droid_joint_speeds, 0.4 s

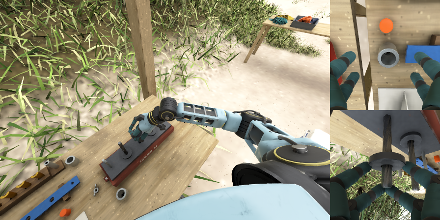R joints 40 42 -60 118 -119 54 81, 438 6 185, 25 66 -71, -94 34 -2, 44, tips 19 -27 131, 19 33 131, -19 7 126, -19 -7 126. L joints 109 109 -131 64 -86 67 -108, 196 715 88, 0 0 -100, 42 -91 0, 86, tips 19 51 131, 19 -51 131, -19 -50 131, -19 50 131. Torso joints 781. Base. Camera 124 -26 677, 59 -23 -77, -36 -93 0

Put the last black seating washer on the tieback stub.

[-0.15, -0.07, -0.17, -0.32, -0.09, -0.33, -0.20, 0.73, 0.000, 0.000, 0.000, 0.000, 0.000, 0.000, 0.000, 0.000, 0.000, 0.000, 0.000, 0.000, 0.00, 0.00, 0.01, 0.00, -0.01, 0.01, 0.00, 0.23, 0.000, 0.000, 0.000, 0.000, 0.000, 0.000, 0.000, 0.000, 0.000, 0.000, 0.000, 0.000, -0.002, 0.000, 0.000, 0.000]
